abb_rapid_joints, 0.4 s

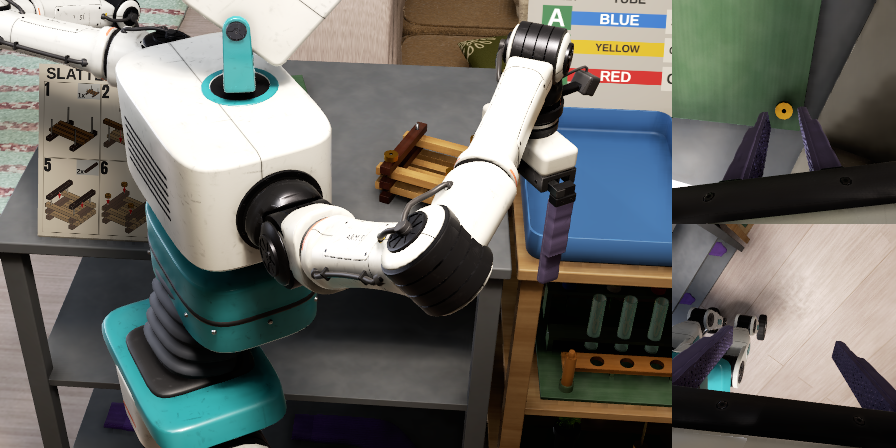R joints 1 119 34 117 -47 103 -139, 294 -329 1186, 0 0 -100, 0 -100 0, 128. L joints 81 142 -102 118 -92 72 -25, 73 581 882, 0 0 -100, -3 -100 0, 36. Torso joints 380. Base. Camera -392 -1202 2033, 36 71 -60, 89 -45 0
T_ROB_R: MoveAbsJ [0.9,119.2,33.6,116.9,-47.4,102.8,-139.2], vmax, fine, tool0;
T_ROB_R: g_MoveTo 128.0;
T_ROB_L: MoveAbsJ [80.9,141.7,-101.6,118.4,-91.7,71.6,-25.4], vmax, fine, tool0;
T_ROB_L: g_MoveTo 36.4;
Set_torso [379.7];
Set_base [0.0,0.0,0.0];

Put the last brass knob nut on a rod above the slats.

T_ROB_L: MoveAbsJ [81.5,140.5,-105.5,117.4,-93.7,68.6,-24.9], vmax, fine, tool0;
